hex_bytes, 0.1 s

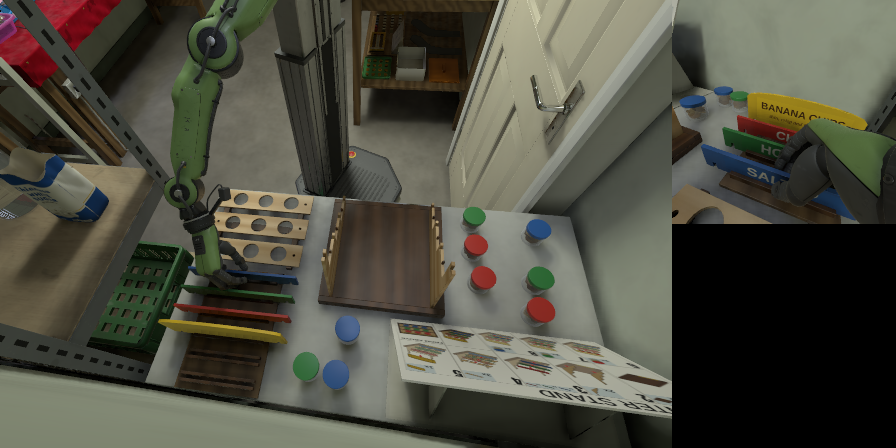R -262 696 296, 43 90 -6, -12 -1 -99, 15, tips 15 32 125, 24 62 125, 6 61 125, -10 40 66. Base. Camera 741, -5 85 52, 100 6 0

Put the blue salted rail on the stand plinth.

800800800800800800F118008008008007F38008007F3800800800800800800800
